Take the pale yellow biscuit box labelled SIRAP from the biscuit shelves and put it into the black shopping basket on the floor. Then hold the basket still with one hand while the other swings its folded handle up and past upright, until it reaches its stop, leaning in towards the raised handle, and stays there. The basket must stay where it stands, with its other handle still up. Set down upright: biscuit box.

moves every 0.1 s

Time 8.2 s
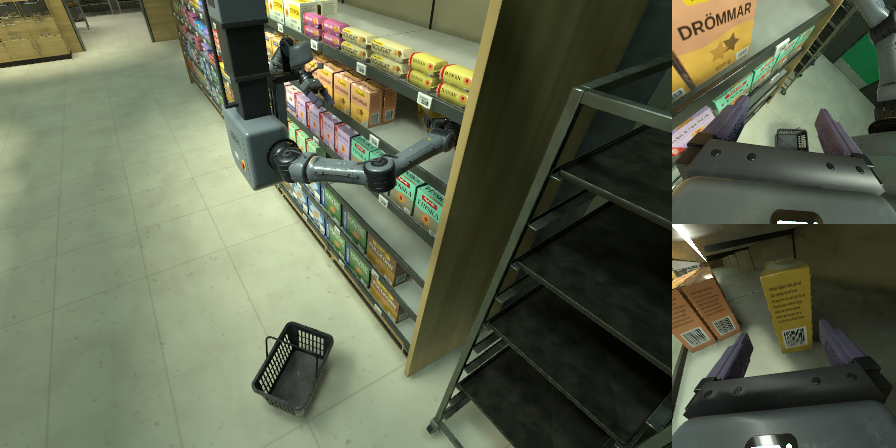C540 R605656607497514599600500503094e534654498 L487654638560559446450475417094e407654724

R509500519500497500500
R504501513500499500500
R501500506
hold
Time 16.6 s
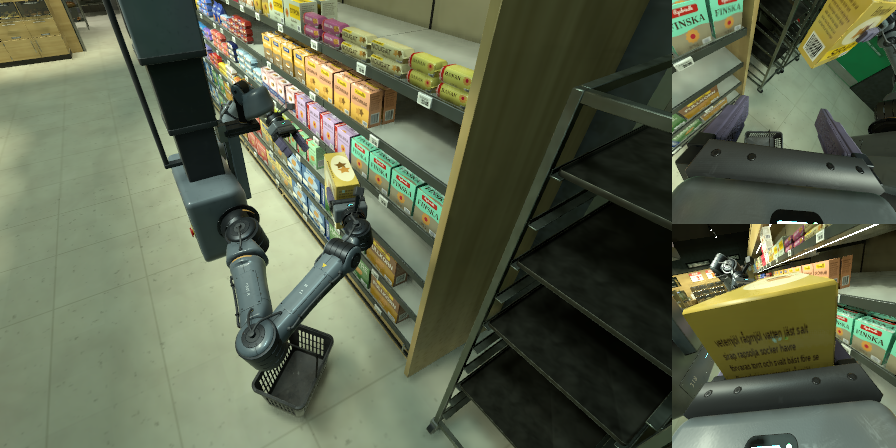C540 R501657481480500598598500520074e455680361 L463662548559559446449475418094e382662635

R500522500e499520500 L500523500e499522500
R500525500e499521500 L500526500e498524501
R500521500e500520500 L500523500e499521500
R501518500e500519500 L500520500e500520500
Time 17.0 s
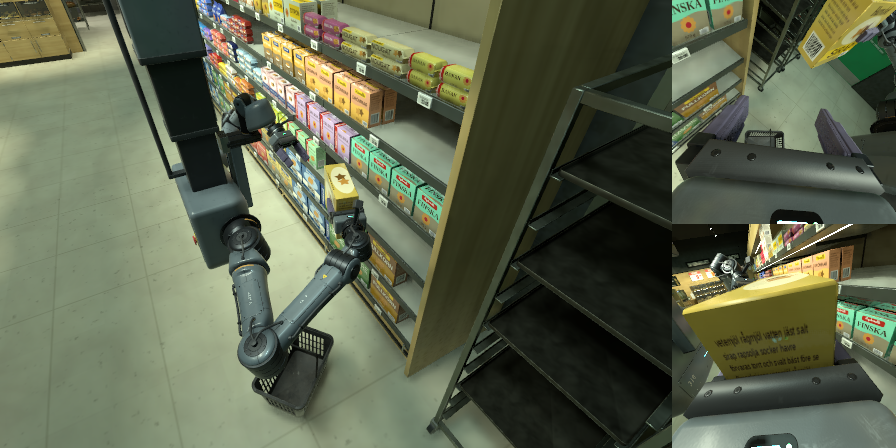C540 R501669482480500598598500520074e454689361 L462674548559559446449475418094e382671635

R501518500e500520500 L501520500e500520500
R500518500e501522500 L501520500e500520500
R500520500e500522500 L500521500e500521500
R500519500e500521500 L500520500e500520500
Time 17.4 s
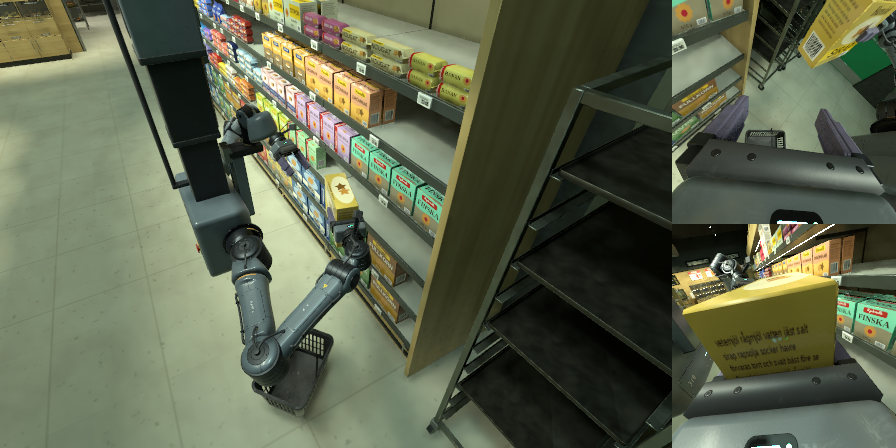C540 R501677482480500598598500520074e454698361 L463682548559559446449475418094e382681635

R500519500e500520500 L500520500e500520500
R500517500e500519500 L500519500e500520500
R501519500e500521500 L500520500e500521500
R501520500e501523500 L501521500e500521500
